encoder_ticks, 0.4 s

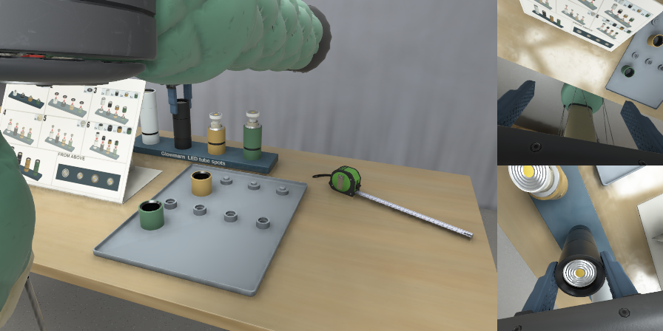R joints 78 17 -86 64 79 -85 160, 965 -21 148, 0 0 -100, -93 38 0, 51. L joints 108 50 -88 122 -73 97 -107, 618 175 481, 0 0 -100, 0 -100 0, 110. Torso joints 814. Camera -150 -400 511, 89 14 -43, 16 -99 1
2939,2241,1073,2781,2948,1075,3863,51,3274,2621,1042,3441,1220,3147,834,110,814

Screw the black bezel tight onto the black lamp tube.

2941,2241,1068,2779,2953,1078,3898,62,3273,2622,1041,3442,1219,3146,833,110,814
